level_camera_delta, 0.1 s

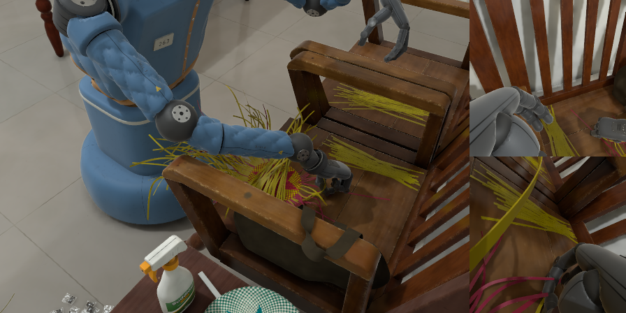R 270 860 714, 12 98 -18, 96 -7 28, 0, tips 17 42 106, 24 51 107, 6 45 63, -14 43 57. L 362 538 929, -48 83 -28, -79 -26 56, 60, tips 17 -9 124, 27 -85 125, 6 -85 125, -16 -85 121. Camera 859, 0 71 71, 100 0 0

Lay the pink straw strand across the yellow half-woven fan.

R493504501502501502501t501504498i500496498m500500500r500500500 L500500500500500500499t500500500i500500500m500500500r500500500
